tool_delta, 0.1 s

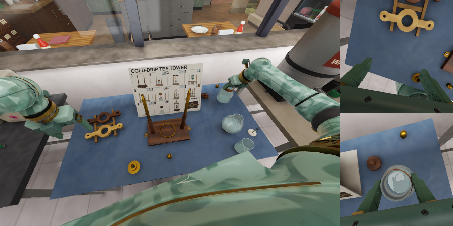R 362 477 516, -8 90 42, 99 1 17, 56. L -371 405 189, 0 100 0, 95 0 33, 95. Base. Camera 637, 0 83 56, 100 0 0

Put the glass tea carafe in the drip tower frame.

R474462476500500500490 L500500500 B500500500
